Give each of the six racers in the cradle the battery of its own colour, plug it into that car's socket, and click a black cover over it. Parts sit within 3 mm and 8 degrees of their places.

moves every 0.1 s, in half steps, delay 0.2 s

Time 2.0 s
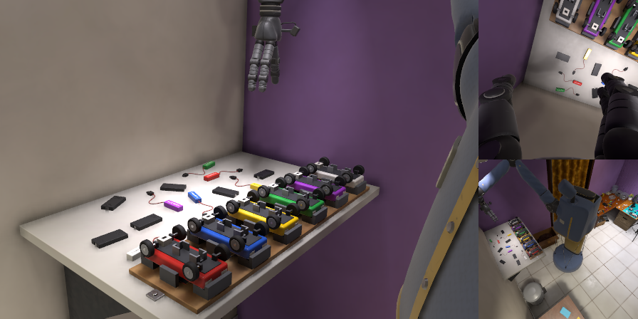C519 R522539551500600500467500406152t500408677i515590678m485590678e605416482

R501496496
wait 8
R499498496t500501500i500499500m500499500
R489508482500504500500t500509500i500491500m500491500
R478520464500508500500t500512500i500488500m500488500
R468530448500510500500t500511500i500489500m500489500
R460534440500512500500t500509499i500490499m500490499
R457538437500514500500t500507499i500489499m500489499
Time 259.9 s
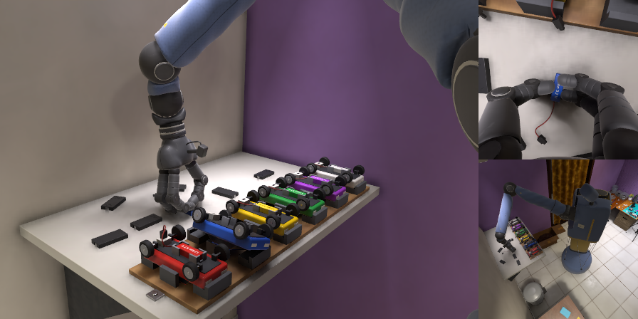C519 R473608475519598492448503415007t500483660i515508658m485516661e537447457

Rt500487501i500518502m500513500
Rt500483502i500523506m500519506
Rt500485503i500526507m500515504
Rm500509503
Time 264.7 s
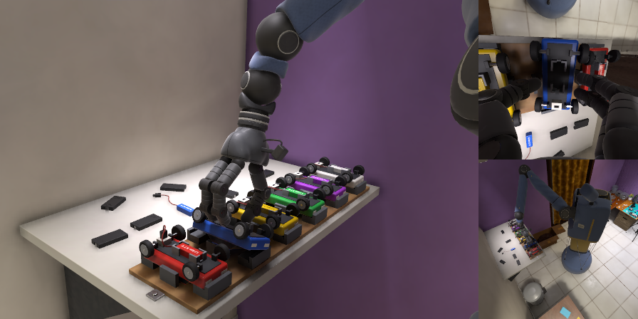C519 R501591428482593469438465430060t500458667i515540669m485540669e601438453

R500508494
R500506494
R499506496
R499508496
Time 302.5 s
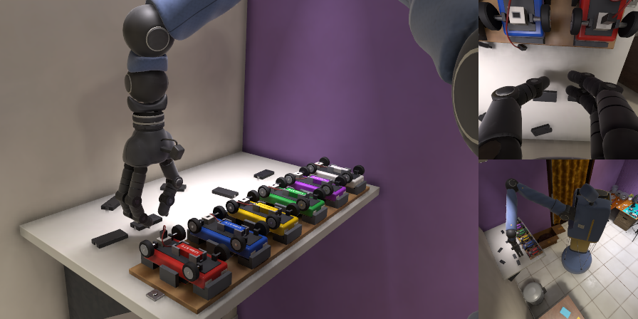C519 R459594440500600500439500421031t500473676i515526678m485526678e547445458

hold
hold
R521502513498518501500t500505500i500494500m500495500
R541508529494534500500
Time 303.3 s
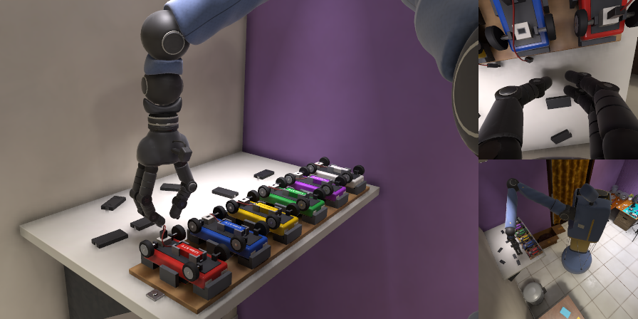C519 R469597448500600494418497442021t500477676i515520678m485521678e560449463

R552518522495534496500t500505498i500495498m500495498e533512508
R539520503499518498500t500511496i500491497m500492497
R528516490t500501500i500498500m500499500
R523508486t500505499i500496499m500496499
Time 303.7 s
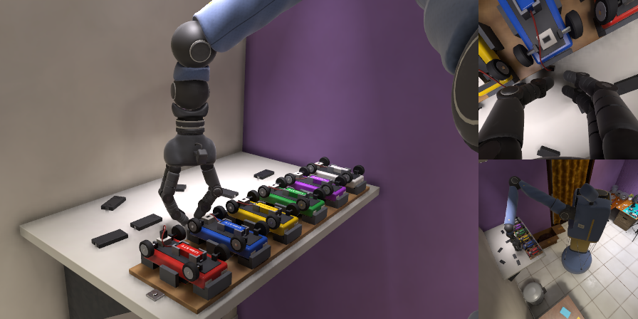C519 R479601453500600490407497464010t500483674i515515676m485516676e568450464

R514500490500500500500t500493503i500506502m500505502
Rm500504502
hold
Rt500495502i500502501
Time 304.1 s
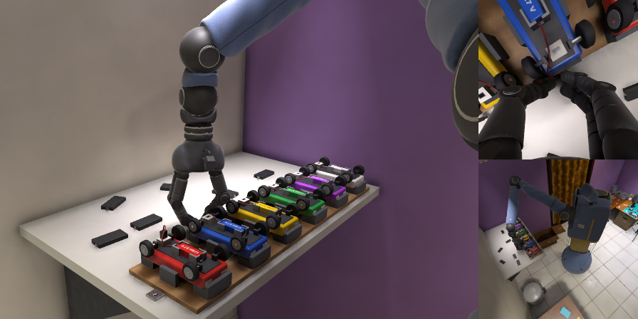C519 R482603451501600490406497465011t500483675i515516677m485517677e569449464

hold
Rt500502501i500496500m500495500
R502502499t500503501i500495500
R503504497t500503501i500495500m500495500
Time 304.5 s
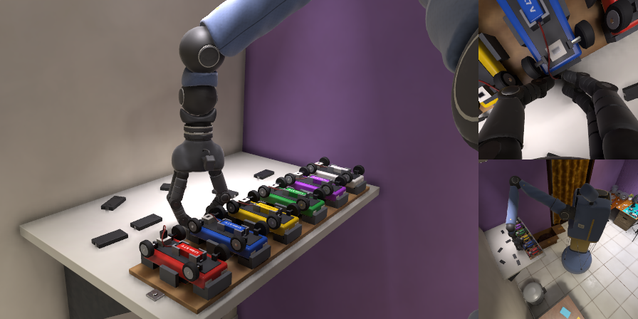C519 R482602451501600490406497465013t500482676i515518678m485518678e569449464

R501504496t500504501i500495500m500495500
Rt500504500i500495500m500495500
R499502496t500505500i500495500m500494500
R499498498t500503499i500498499m500498499
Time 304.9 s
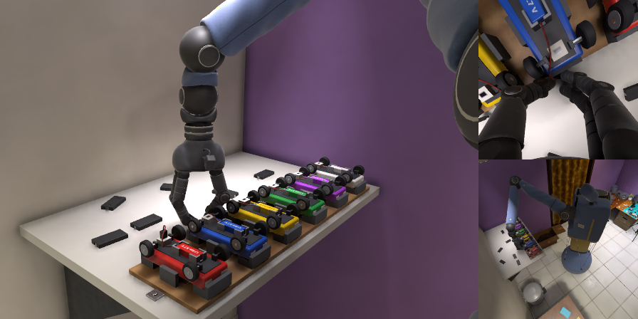C519 R482602451501600490406498465004t500485677i515512679m485511678e569449464

R499492498t500509496i500493497m500494497
R501488498t500516492i500487493m500490494
Rt500519491i500484493m500488494
Rt500512494i500489495m500493497
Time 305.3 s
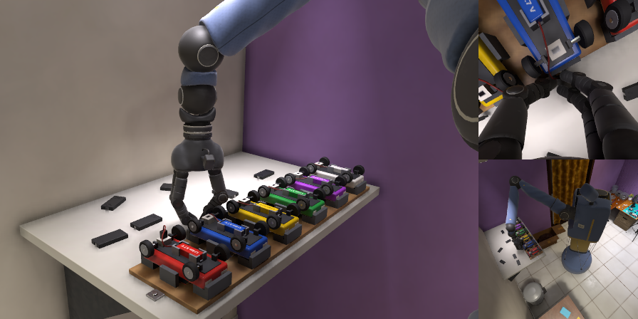C519 R482601451501600490406497465000t500492674i515509677m485504675e569449463

Rt500507497i500492497m500496499
Rt500502499i500495498m500499500
Ri500495499m500499500
Rt500502499i500496499m500499500
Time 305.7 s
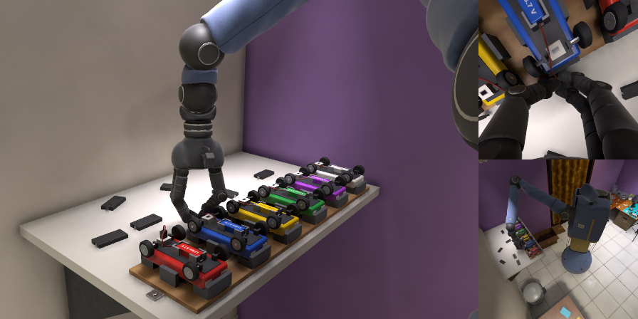C519 R482601451501600490406497465000t500493674i515509677m485504676e570449463

Rt500500501i500498500m500501501
hold
Rt500503499i500496499m500499500
Rt500505498i500494498m500498499
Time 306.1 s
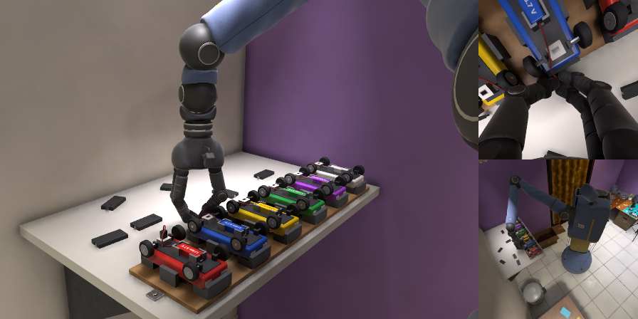C519 R482601451501600490406497465000t500491676i515510678m485505677e570449463

Rm500497499
Rt500506498i500494498m500497499
R501496498
R499496496499500502500i500494497m500497499
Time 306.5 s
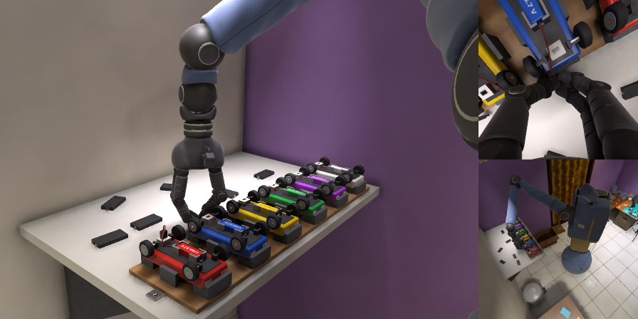C519 R482601451501600490406497465000t500491675i515509678m485504676e570449463

R499496496496498505500t500506497i500493497
R497496495496498507500t500505498i500494498m500498499
R497496495495498509500t500502499i500496499m500499500
R498496493495498509500
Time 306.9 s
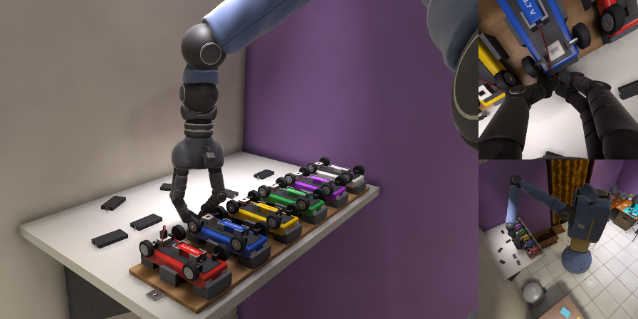C519 R481601451498599488407494464000t500492675i515509678m485504676e572449463

R498496493495498509500
R498500493m500499500
R496506493497500503500
hold
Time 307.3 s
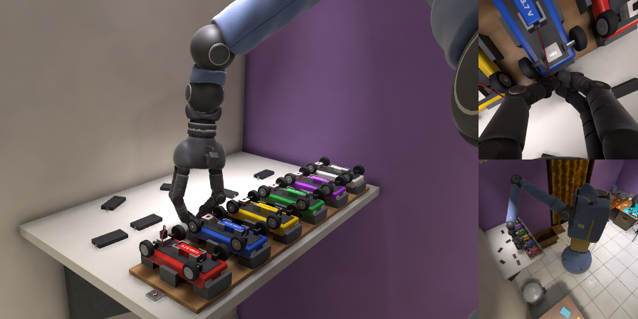C519 R480601449493599485408488463000t500491676i515509678m485504677e575449464

hold
Rt500504498
Rt500505498i500495498m500498499
hold
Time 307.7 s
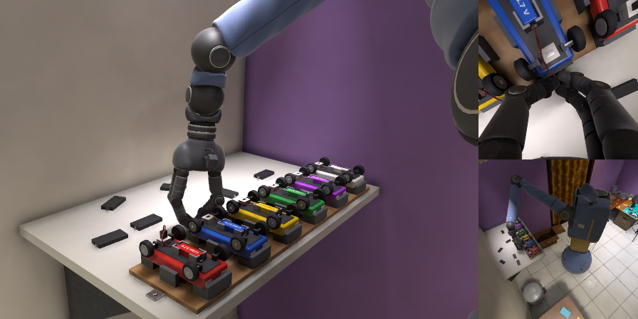C519 R480602449492598484408487464000t500491676i515508678m485505677e575450464

Rt500501499i500498499m500502500
Rt500494500i500506500m500509501
Rt500488501i500511500m500515501
Rt500487501i500512500m500514501
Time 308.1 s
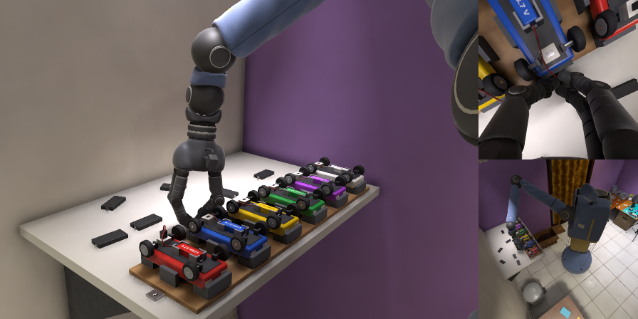C519 R480602449492598484408487464000t500490676i515509678m485506677e575450464

Rt500487502
Rt500488501i500504500
Rt500490501
Rt500493501
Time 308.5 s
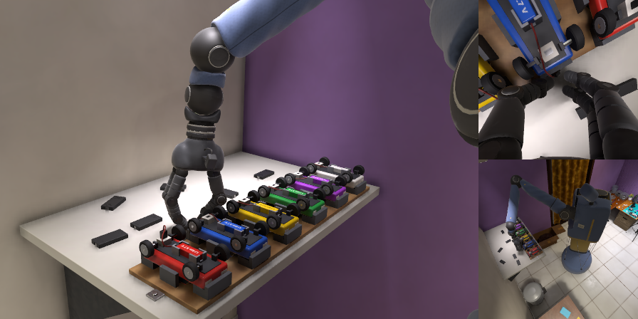C519 R479602449492598484408487463019t500479676i515521678m485520678e575450464

Rt500494502
hold
hold
Rt500495502
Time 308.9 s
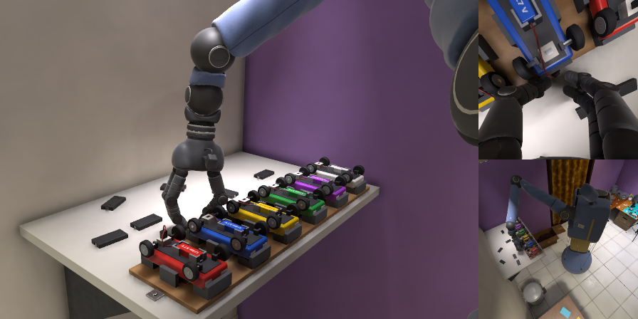C519 R479602449492598484408486463021t500477676i515521678m485520678e575450464

hold
Rt500496502
hold
Rt500496502
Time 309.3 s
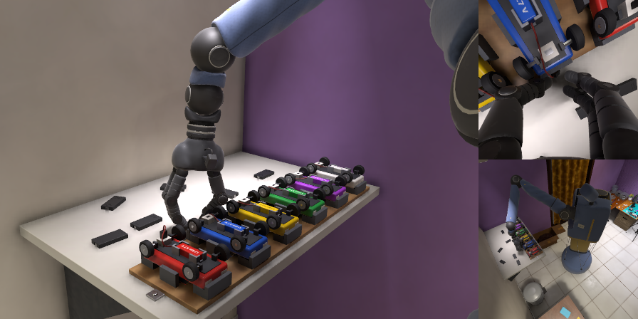C519 R479602449492598484408486463021t500477676i515521678m485520678e575450464

R506500495500500500500t500492502i500503500m500503500
R502498494501496502500
R499496491503492505500t500491502
R499496491505488506500
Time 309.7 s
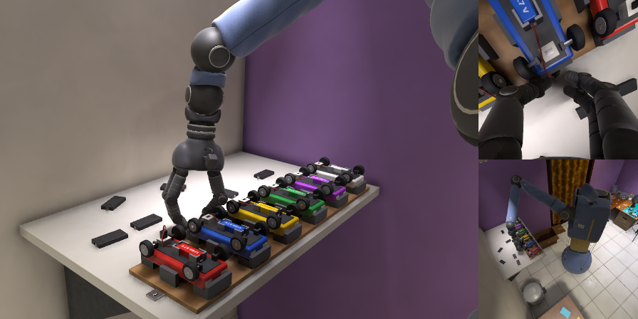C519 R479602449491598484409486462024t500476677i515523678m485522678e575450464

R499496491505486506500t500494501
R497496489503484505500t500496500
R498496487500484506500t500498500
R498496485498482506500t500501499
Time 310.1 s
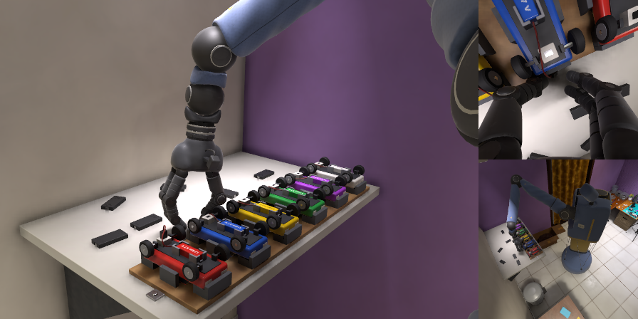C519 R478601447489598486414483451032t500469678i515524678m485523678e575449464

R496496484498482506500t500503499
R497496482499482504500t500504499
R497496482501482504500t500504499
R497496482503480505500t500504499
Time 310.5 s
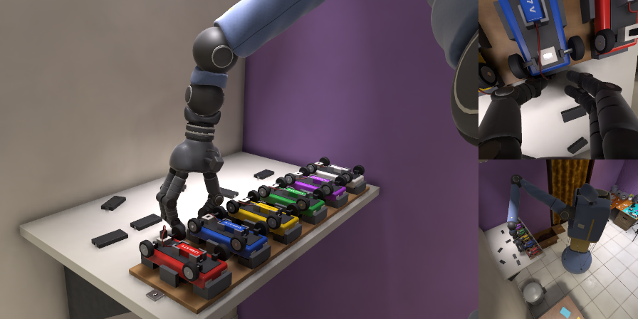C519 R477601444488598484423480440029t500472677i515524678m485523678e576449464

R495498482503480505500t500504500
R495498482501482504500t500503500
R496498484501482502500t500501500
R496496484503482503500e487502500
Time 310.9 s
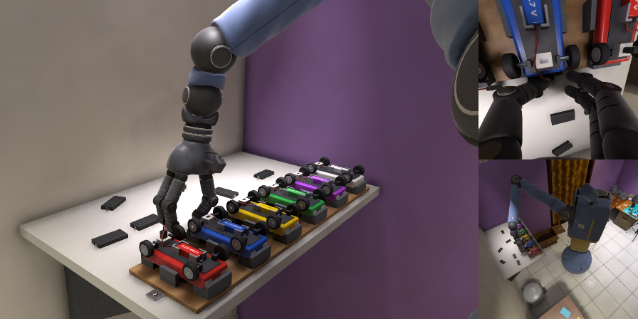C519 R475601441487598483432479430025t500475677i515524678m485523678e574450464

R496496486503484503500e490500499
R499496491501490502500e494502500
hold
hold
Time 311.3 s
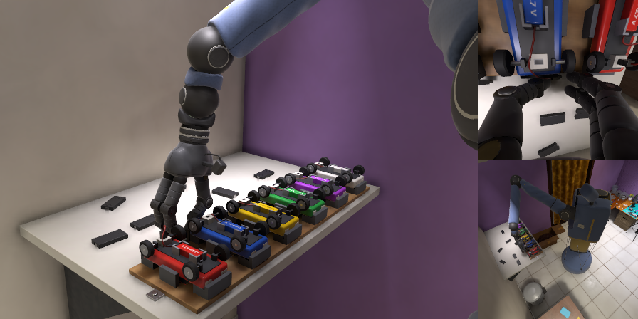C519 R474601439487598484440479423026t500475677i515524678m485523678e573449463

hold
R505496506498510499500
R509496513499518498500
R509494517499520496500
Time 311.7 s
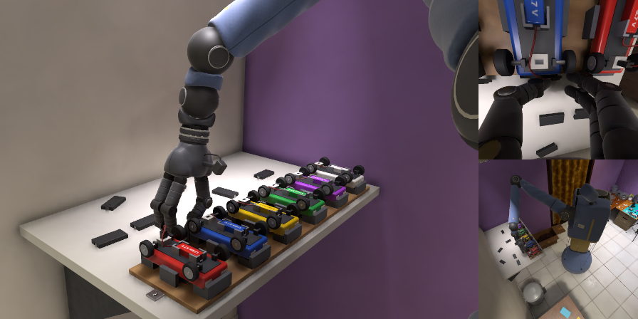C519 R475601440487598483437479426026t500475677i515524678m485523678e573449463

R507494517499520496500
R508496515499520496500
R507496512502520494500
R507494512504520493500
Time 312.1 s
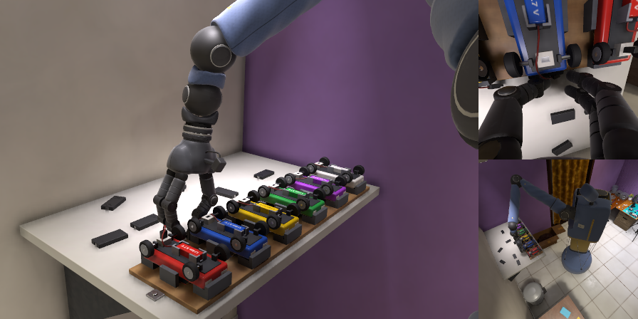C519 R476601444488598484427480435026t500475677i515524678m485523678e575449463

R505494510504518493500
R505492510504518493500
R504490507504516493500
R505486506506514494500
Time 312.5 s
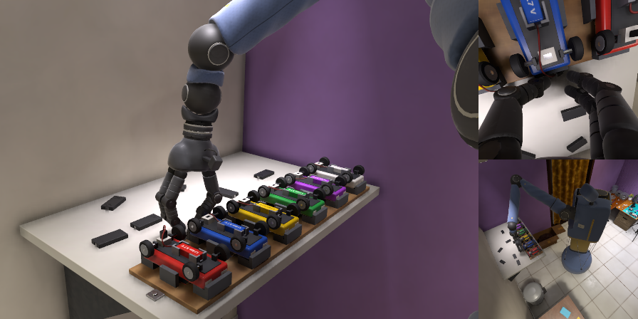C519 R477600446491599488418486445026t500475677i515524678m485523678e574448463

R505482504506512494500
R504478501506510495500
R504480499506508495500
R502488499
